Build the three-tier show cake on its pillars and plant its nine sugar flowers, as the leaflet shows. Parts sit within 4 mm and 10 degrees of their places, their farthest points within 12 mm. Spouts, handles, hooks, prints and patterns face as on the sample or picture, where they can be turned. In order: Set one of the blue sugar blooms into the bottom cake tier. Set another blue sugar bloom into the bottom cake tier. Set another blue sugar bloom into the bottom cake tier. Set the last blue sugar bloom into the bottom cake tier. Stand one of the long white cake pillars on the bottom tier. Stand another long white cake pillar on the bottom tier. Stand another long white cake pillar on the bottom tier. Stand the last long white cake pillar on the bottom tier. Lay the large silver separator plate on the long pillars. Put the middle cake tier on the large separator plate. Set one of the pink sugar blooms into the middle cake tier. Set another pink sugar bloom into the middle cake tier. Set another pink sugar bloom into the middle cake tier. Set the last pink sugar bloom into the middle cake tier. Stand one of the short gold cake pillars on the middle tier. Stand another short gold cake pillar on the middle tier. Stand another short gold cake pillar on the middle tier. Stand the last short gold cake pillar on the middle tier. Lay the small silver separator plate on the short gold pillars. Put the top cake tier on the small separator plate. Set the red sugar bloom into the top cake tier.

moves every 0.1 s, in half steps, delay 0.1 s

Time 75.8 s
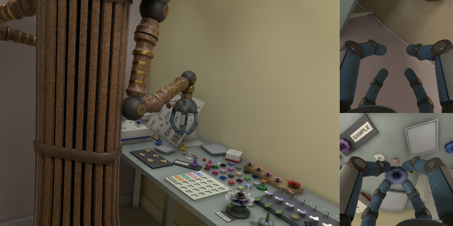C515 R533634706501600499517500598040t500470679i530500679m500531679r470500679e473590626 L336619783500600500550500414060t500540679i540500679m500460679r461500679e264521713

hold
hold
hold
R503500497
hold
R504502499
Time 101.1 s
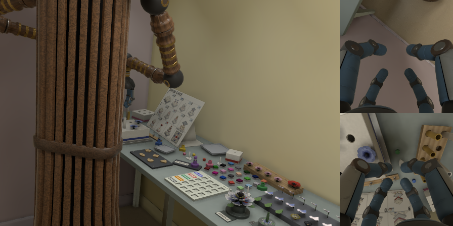C515 R442628792500600501539499592031t500475679i525500679m500525679r475500679e515567716 L337609782500600500550500414060t500540679i540500679m500460678r461500679e264511713

R502490520504500501500e489498510
R502488527506500500500e484500509
R502486531506500500500e481498514
R502482539506502500500e480496517
R501482544506502500500e476494518
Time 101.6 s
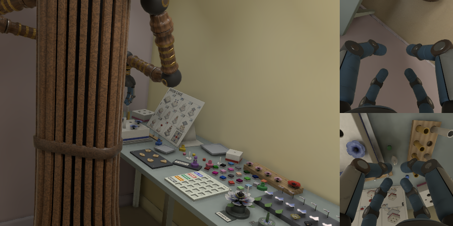C515 R442625800500600504539496592031t500475679i525500679m500525679r475500679e512566719 L337609782500600500550500414060t500540679i540500679m500460679r461500679e264511713

R503480547508502499500e473494519
R503478549508502499500e470496518
R501478550508502499500e468496519
R501478550508500499500e466494519
R501480548508502499500e464494518
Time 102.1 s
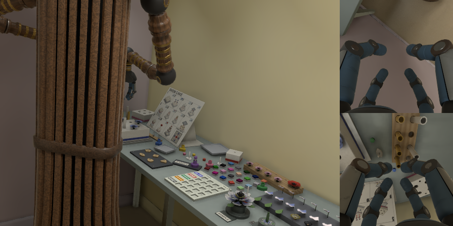C515 R442620814501600510541491591031t500475679i525500679m500525679r475500679e504565724 L337609782500600500550500414060t500540679i540500679m500460678r461500679e264511713

R500482546506502500500e461494517
R501484544506502500500e459494515
R500486540e458496513
R498492534e456496514
R498496528e455496510
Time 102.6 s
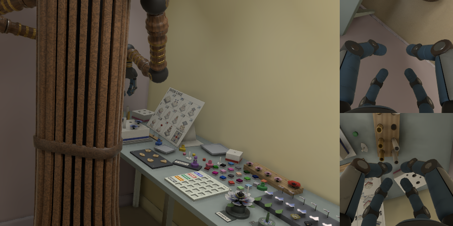C515 R441616827501599513542488590031t500475679i525500679m500525679r475500679e494564728 L337609782500600500550500414060t500540679i540500679m500460678r461500679e264511713

R499500523e456494508
R497506518500500500500e456494508
R495510510497500499500e456496506
R493514504497500499500e458496505
R494516500497500499500e461496502
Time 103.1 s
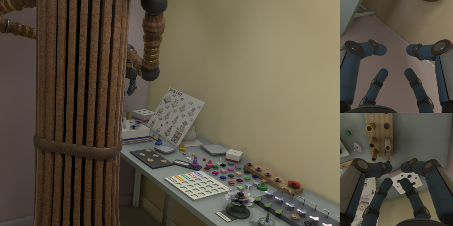C515 R440618833501599512542489590031t500475679i525500679m500525679r475500679e482563729 L337609782500600500550500414060t500540679i540500679m500460679r461500679e264511713

R492520496496500499500e461496502
R491522492494498502500e463496501
R492522488494498502500e466496500
R491522486494498500500e468496500
R491522484496498499500e471496501
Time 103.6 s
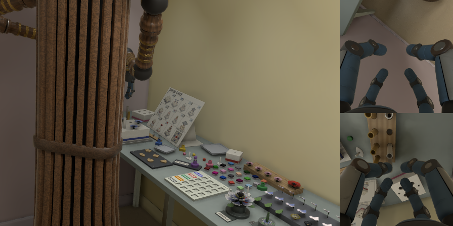C515 R437624831500600506541495591031t500475679i525500679m500525679r475500679e472563729 L337609782500600500550500414060t500540679i540500679m500460679r461500679e264511713

R493520483496498499500e475496500
R493518485496498499500e477494501
R494516487496498499500e482494502
R494512489e486494502
R499508490498498501500e490496503
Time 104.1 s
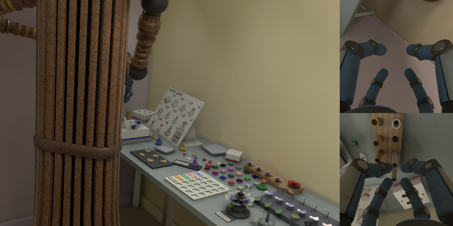C515 R435630828500600501539499592031t500475679i525500679m500525679r475500679e466563727 L337609782500600500550500414060t500540679i540500679m500460678r461500679e264511713

R499504492e493496504
hold
hold
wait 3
R501496496
hold
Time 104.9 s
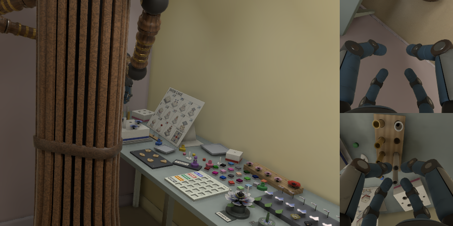C515 R434631827500600500538500592031t500475679i525500679m500525679r475500679e465563727 L337609782500600500550500414060t500540679i540500679m500460678r461500679e264511713

hold
hold
R501508497
R501522497
R503534497
R503540497
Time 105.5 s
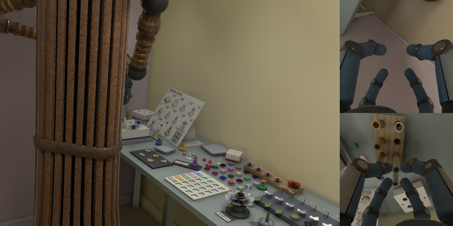C515 R434634827500600500538500592031t500475679i525500679m500525679r475500679e465563726 L337609782500600500550500414060t500540679i540500679m500460678r461500679e264511713

R503534497
R501526497500500500500t500502500i497500499m500498500r502500500
R501514497t500504500i494500499m500495500r505500500
R501504497t500504500i495500500
Rt500504500i495500500m500495500r505500500
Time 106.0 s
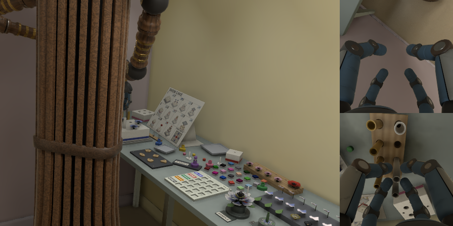C515 R434642827500600500538500592027t500477679i523500679m500524679r476500679e465563727 L337609782500600500550500414060t500540679i540500679m500460678r461500679e264511713

Rt500504500i495500500m500495500r505500500
Rt500504500i495500500m500495500r505500500
Rt500504500i495500500m500495500r505500500
Rt500505500i495500500m500495500r505500500
Ri499500500m500497500r501500500
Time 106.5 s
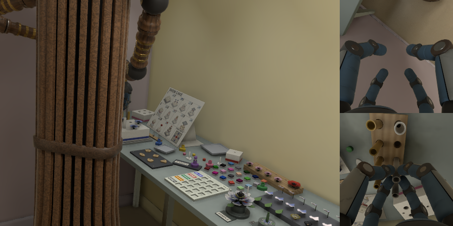C515 R434642827500600500538500592014t500483679i517500679m500517679r483500679e465563727 L337609782500600500550500414060t500540679i540500679m500460679r461500679e264511713

R501494497t500505497i491500495m500491495r510500495
R501472497t500514491i477500485m500477485r523500485
R503444497t500522484i465500474m500465474r535500474
R504424494t500524483i464501473m500465473r536500472
R506418487t500523484r535500474
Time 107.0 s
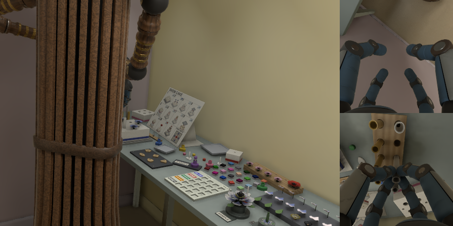C515 R435636827500600500538500592009t500485678i514500678m500514678r485500679e465563726 L337609783500600500550500414060t500540679i540500679m500460678r461500679e264511713

R514412470
R525410452i465500474
R537424431
R540444422
R529470440
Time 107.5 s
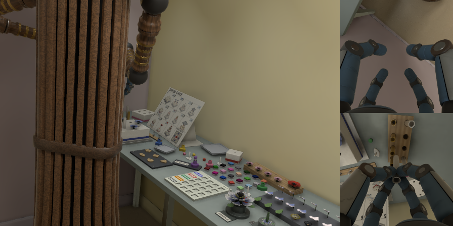C515 R439613817500600501538499592009t500486678i514500678m500514678r486500678e468569719 L336609782500600500550500414060t500540679i540500679m500460678r461500679e264511713

R516490470
R508498485
R507498489
R506490492500500500500e528500508
R508488491e553498514
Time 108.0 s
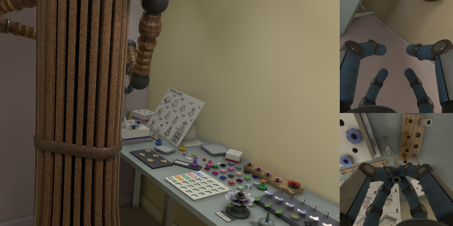C515 R444609808500600500538500592009t500486678i514500678m500514678r486500678e470573712 L336609783500600500550500414060t500540679i540500679m500460678r461500679e264511713

R512498484e561498512
R510504478498500501500e557498507
R508500480e547498508
R508496487e541496510
R508498485e538494507
